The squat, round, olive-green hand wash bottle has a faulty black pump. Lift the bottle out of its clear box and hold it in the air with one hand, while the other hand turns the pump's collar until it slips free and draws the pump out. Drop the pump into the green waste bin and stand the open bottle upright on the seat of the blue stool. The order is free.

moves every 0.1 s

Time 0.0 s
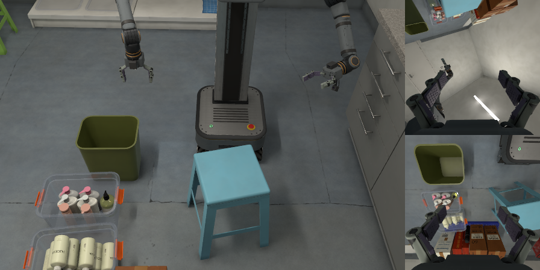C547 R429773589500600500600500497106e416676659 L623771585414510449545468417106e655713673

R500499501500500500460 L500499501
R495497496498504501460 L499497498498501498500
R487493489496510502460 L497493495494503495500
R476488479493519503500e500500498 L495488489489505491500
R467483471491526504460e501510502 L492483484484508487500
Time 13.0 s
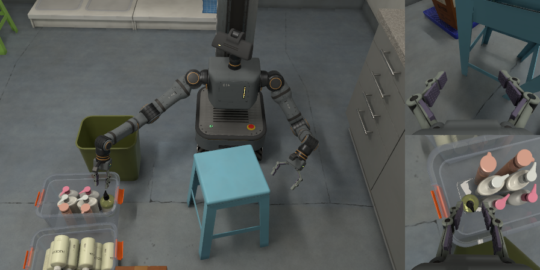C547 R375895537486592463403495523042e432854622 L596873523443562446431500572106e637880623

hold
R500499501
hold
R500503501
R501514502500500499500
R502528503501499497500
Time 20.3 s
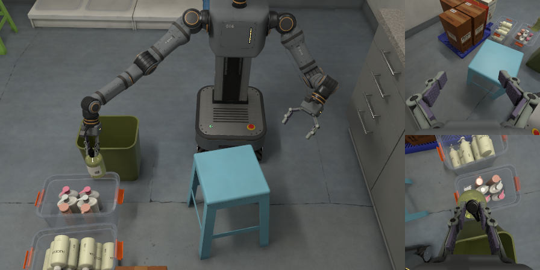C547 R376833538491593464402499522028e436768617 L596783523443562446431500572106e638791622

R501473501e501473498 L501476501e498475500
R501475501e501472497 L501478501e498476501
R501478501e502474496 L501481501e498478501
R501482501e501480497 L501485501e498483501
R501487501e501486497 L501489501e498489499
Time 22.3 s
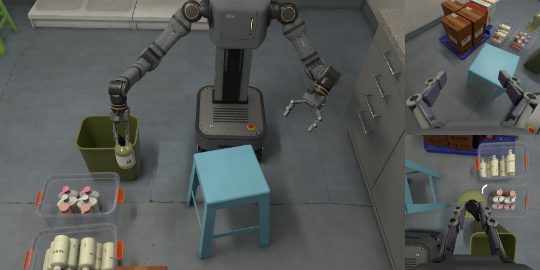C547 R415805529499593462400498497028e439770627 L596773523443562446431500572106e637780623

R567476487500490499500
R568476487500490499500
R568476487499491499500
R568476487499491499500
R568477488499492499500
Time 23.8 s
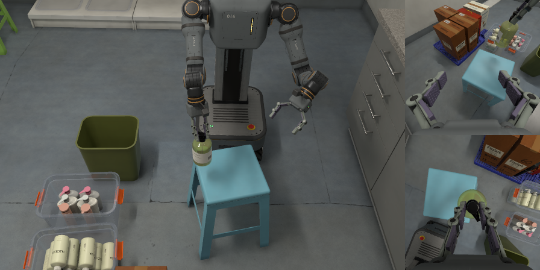C547 R503780513514593465407500462028e494773601 L578775521438558448436500577106e622787619

R563479491499495499500 L433505496497508504500
R557481492499496499500 L432506495496509505500
R548484494499497499500 L433507494495511506500
R537487496 L435510492494512508500
R523491498 L442513489494514508500
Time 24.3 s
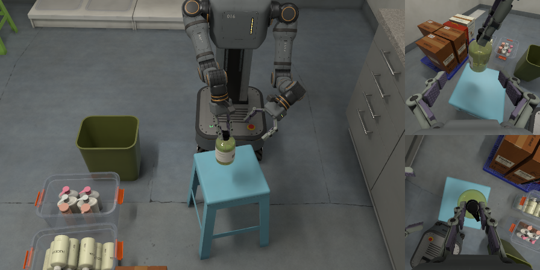C547 R525774510516592466409500458028e509765598 L550779518426549455448500585106e596789616

L449516486494513508500
L455519483495510506500
L458520482
L464518484
R499497502500500500500 L471515487
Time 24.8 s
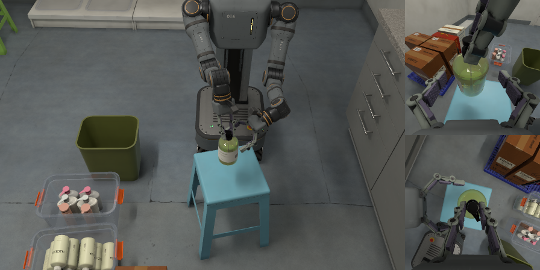C547 R527774510517592465409500458028e510764598 L531787511418542462458501591106e585785611

L479511490
L485508493
L491504496
hold
hold
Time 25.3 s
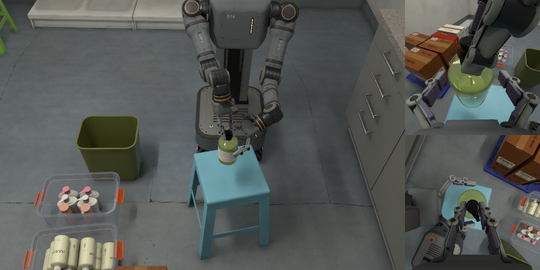C547 R526774510516592466409500458028e510764598 L526790508418542461458502591106e581782610

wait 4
L500498500
R499497501
hold
hold
hold
L501498502500500500464
hold
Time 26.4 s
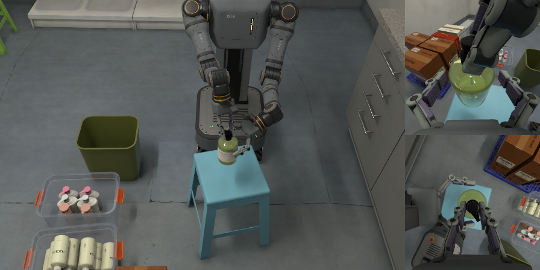C547 R526774509516592466409500458028e510764598 L526790508418542461458501591106e581782609

hold
hold
hold
hold
R501496501
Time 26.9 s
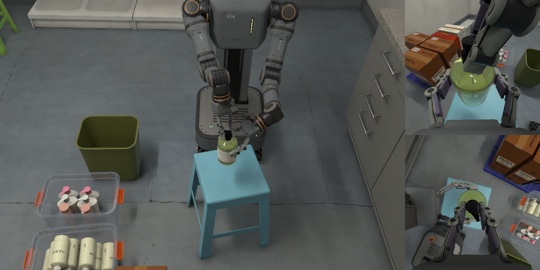C547 R526774510516593466409500458028e510764598 L526790508418542461457501590080e582782609

hold
hold
hold
R501498501500500500514
hold
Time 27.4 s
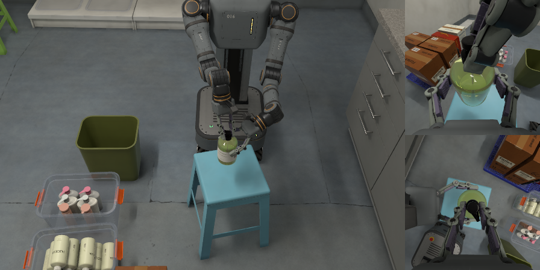C547 R526774509516593466409500458030e510764598 L526790508418542461458501591080e582782609

hold
hold
hold
hold
R501499501501500501500
R503500502505500502500 L502497503
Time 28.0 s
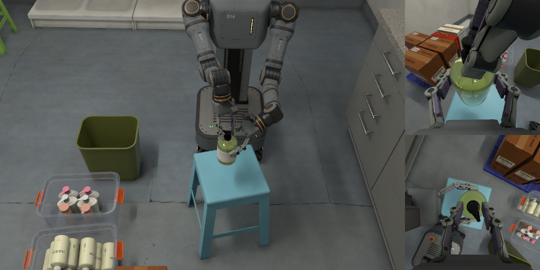C547 R526774509515593467409500458042e510763598 L526790508418542461458501591080e581782610

R505500504510499504500 L504497505
R507500505515499507500 L506497508
R509499506518499508500 L508497509
R510499506519500509500 L508497509501500501500
R508499506517500508500 L507497508
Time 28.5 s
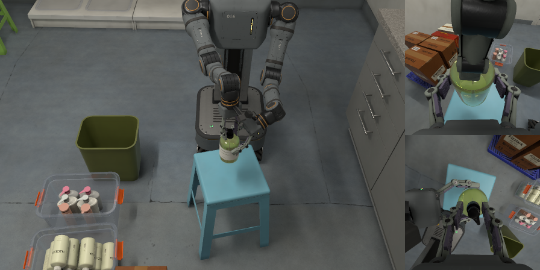C547 R530774511505599489410500457042e511750592 L529790511418542461457501590080e582784612

R506498506514500507500 L505498507
R503498505509500504500 L504497505
hold
L501497502
hold
hold
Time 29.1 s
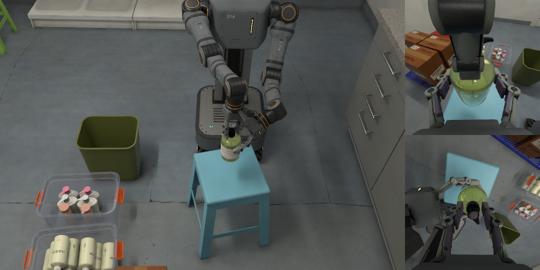C547 R531774512500600500410500457042e511736589 L530790512418542461457500591080e583785613

hold
hold
R500499503
R500499504 L500497502
hold
hold
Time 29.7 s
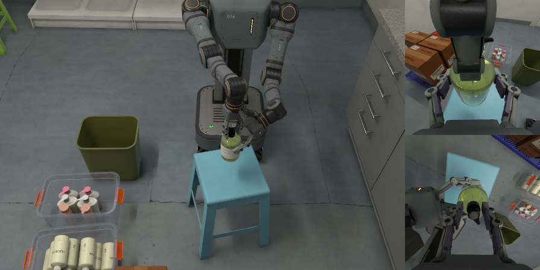C547 R531774512501600500410500457042e511738589 L530790512418542461457500590080e583785613

L500497501
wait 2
R499499502500500500460
R499499502500500500460
R499499502500500500460
R500498502500500500462
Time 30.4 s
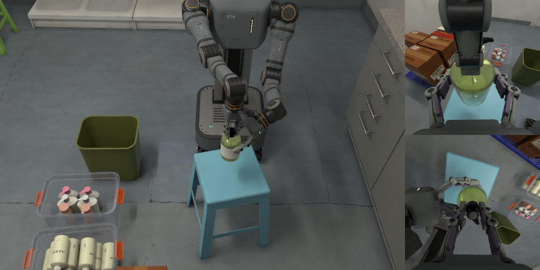C547 R531774512500600500410500457028e511737589 L530790512418542461457500591080e583785613

hold
hold
hold
hold
R500499503
hold
